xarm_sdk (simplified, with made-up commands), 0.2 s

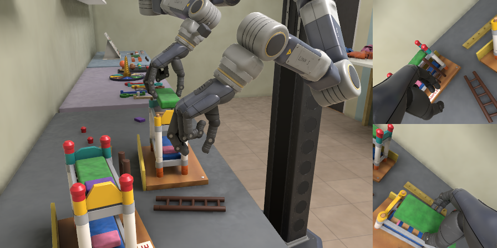R 457 81 225, 0 0 -100, 97 -25 0, 51, tips 15 12 125, 24 78 125, 6 78 125, -10 42 56, -22 42 51. L 523 382 185, 0 0 -100, -92 38 0, 25, tips 15 -27 124, 23 -67 126, 7 -67 125, -10 -40 66, -21 -39 59. Base. Camera 796 898 426, -42 -85 -32, -90 44 -1
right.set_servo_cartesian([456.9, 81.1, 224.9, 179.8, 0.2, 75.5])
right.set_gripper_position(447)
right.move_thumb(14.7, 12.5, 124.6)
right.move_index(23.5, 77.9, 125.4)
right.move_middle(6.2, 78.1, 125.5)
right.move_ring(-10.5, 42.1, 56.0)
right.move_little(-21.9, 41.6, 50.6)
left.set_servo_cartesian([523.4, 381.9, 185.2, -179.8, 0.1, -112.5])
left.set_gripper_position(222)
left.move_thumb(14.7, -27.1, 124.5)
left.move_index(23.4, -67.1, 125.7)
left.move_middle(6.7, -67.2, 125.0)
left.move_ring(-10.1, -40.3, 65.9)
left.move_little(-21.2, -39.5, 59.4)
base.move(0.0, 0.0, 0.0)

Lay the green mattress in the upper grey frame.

right.set_servo_cartesian([456.6, 82.7, 200.3, 180.0, 0.2, 74.9])
right.set_gripper_position(314)
right.move_thumb(15.2, 24.9, 123.5)
right.move_index(22.9, 70.9, 124.5)
right.move_middle(5.7, 72.0, 123.7)
right.move_ring(-10.7, 42.3, 55.8)
right.move_little(-21.4, 41.5, 50.5)
left.set_servo_cartesian([523.3, 381.9, 185.1, -179.8, 0.1, -112.5])
left.set_gripper_position(224)
left.move_thumb(14.8, -26.6, 124.5)
left.move_index(23.9, -67.6, 125.8)
left.move_ring(-10.1, -40.3, 65.7)
left.move_little(-20.9, -39.5, 59.4)
